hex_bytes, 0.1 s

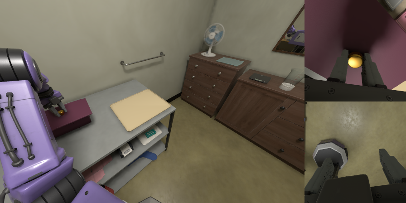R 605 292 127, 0 100 0, 92 0 -40, 94. L -531 427 411, 1 100 -1, 37 1 93, 29. Base. Camera 596, 0 65 76, 100 0 0

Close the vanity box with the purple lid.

8008008008008008000008EE8328227FF802814C7A800800800
